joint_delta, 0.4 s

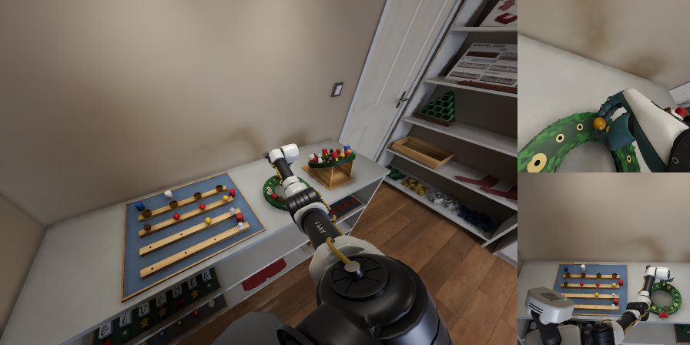R joints 46 38 40 16 -57 18, 541 -650 871, -1 3 -100, 73 -68 -3, 24, tips 14 26 124, 24 65 126, 6 64 126, -10 43 56, -22 41 51. Torso joints 359. Base. Camera 71 -64 1473, 58 -52 -63, -66 -75 2

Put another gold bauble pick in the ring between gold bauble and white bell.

R437517674515404531541t500481500i500522500m500523499r500498508l501498506 B500500500
